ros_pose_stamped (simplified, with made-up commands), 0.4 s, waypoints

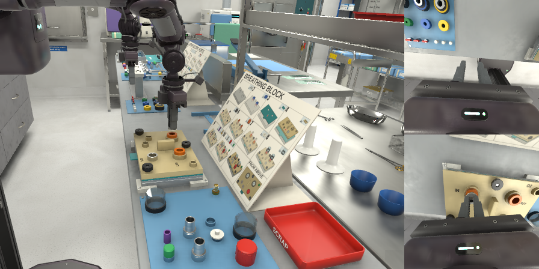R 472 49 956, 0 1 -100, 21 -98 -1, 8. L 368 388 1021, 0 0 -100, 0 -100 0, 27. Base. Camera 297 -837 1321, 27 87 -40, 96 -28 6
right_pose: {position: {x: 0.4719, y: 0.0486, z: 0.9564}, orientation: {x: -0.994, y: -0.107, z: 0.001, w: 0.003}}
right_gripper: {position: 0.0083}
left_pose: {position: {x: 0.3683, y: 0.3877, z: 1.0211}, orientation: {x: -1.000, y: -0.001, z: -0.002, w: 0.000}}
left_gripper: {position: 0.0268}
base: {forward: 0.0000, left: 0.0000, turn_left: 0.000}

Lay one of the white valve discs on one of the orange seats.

right_pose: {position: {x: 0.4714, y: 0.0491, z: 0.9473}, orientation: {x: -0.994, y: -0.107, z: -0.002, w: 0.000}}
right_gripper: {position: 0.0000}
left_pose: {position: {x: 0.3679, y: 0.3887, z: 1.0208}, orientation: {x: -1.000, y: -0.001, z: -0.002, w: 0.000}}
base: {forward: 0.0001, left: 0.0001, turn_left: 0.001}
